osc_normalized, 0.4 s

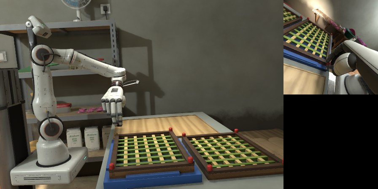R 403 39 875, 0 -15 -99, -6 -99 15, 7, tips 21 53 177, 34 82 178, 9 82 178, -15 61 79, -31 60 72. Base. Camera 593 -1077 1171, -6 99 -14, 100 5 -6

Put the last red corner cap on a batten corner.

[-0.025, -0.188, -0.044, -0.013, 0.007, -0.117, 1.00, 0.000, 0.000, 0.000, 0.000, 0.000, 0.000, 0.000, 0.000, 0.000, 0.000, 0.000, 0.000, 0.000, 0.000, 0.000, 0.000, 0.000, 0.000]
